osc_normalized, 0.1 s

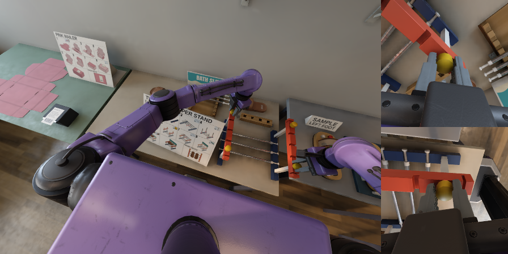R 340 -396 188, 0 0 -100, -96 -28 0, 26. L 541 -89 188, 0 0 -100, 78 62 0, 26. Base. Head 17 63. Camera 110 18 750, 43 13 -89, 30 -96 0

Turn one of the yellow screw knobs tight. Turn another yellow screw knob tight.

[0.000, 0.000, 0.000, 0.000, 0.004, -0.001, 0.23, -0.001, 0.003, 0.000, 0.000, 0.000, 0.000, 0.13, 0.000, 0.000, 0.000, 0.000, 0.000]
